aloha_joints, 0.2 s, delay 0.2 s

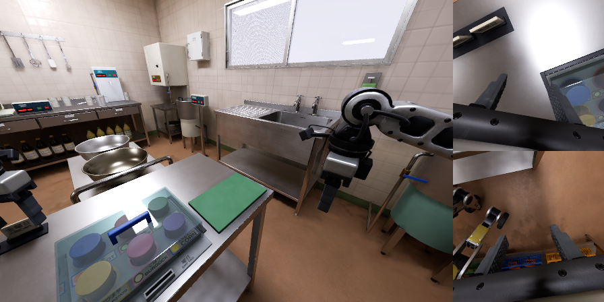R joints 95 62 -76 113 -80 106 8, 388 -265 172, 0 0 -100, 71 -70 0, 69. L joints 101 80 -92 95 -87 99 22, 401 457 129, 0 -1 -100, 12 -99 1, 68. Torso joints 376. Base. Camera 131 -6 430, 89 -6 -45, -7 -100 0
[1.768, 1.394, -1.609, 1.651, -1.517, 1.721, 0.382, 0.62, 1.660, 1.075, -1.328, 1.978, -1.401, 1.845, 0.139, 0.63, 0.376, 0.000, 0.000, 0.000]

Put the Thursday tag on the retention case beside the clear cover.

[1.733, 1.409, -1.595, 1.407, -1.564, 1.708, 0.412, 0.62, 1.660, 1.075, -1.328, 1.978, -1.401, 1.845, 0.139, 0.63, 0.376, 0.000, 0.000, 0.000]
